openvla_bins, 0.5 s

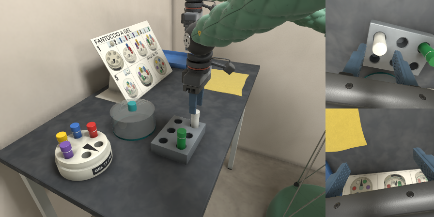R 121 -268 882, 3 85 53, -37 50 -78, 110. L 105 -9 678, 2 85 53, -47 48 -74, 46. Base. Camera 474, -3 -85 -53

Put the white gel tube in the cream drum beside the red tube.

128 128 128 128 128 128 255 128 148 140 128 128 128 52 128 128 128
